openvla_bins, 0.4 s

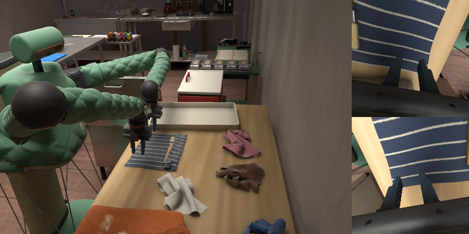R -164 148 1239, -3 88 47, 98 12 -15, 31. L -126 56 1412, -3 88 47, -98 -12 16, 28. Base. Camera 746, -4 -89 -46

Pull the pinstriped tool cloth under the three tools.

173 128 105 134 111 160 66 176 119 122 134 110 159 65 128 128 128
